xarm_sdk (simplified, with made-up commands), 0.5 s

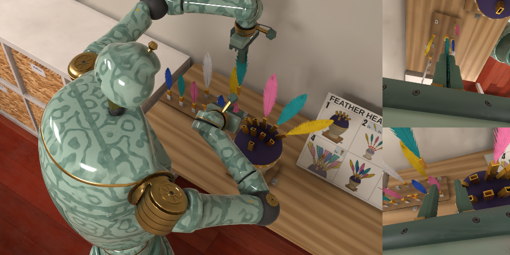R 458 78 289, 74 39 -55, 47 -88 0, 28. L 556 213 368, 1 0 -100, -88 -47 -1, 3. Base. Camera -150 -782 1546, 28 55 -79, 89 -46 0
right.set_servo_cartesian([458.2, 78.3, 289.1, 179.5, -56.9, 28.6])
right.set_gripper_position(215)
left.set_servo_cartesian([556.2, 213.1, 368.2, -179.6, -0.5, -62.1])
left.set_gripper_position(20)
base.move(0.0, 0.0, 0.0)

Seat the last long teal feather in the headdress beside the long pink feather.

right.set_servo_cartesian([418.3, 166.0, 277.0, 179.6, -57.0, 29.0])
left.set_servo_cartesian([465.9, 190.0, 400.9, -179.9, -0.3, -62.1])
left.set_gripper_position(0)
base.move(0.1, 0.0, 0.0)
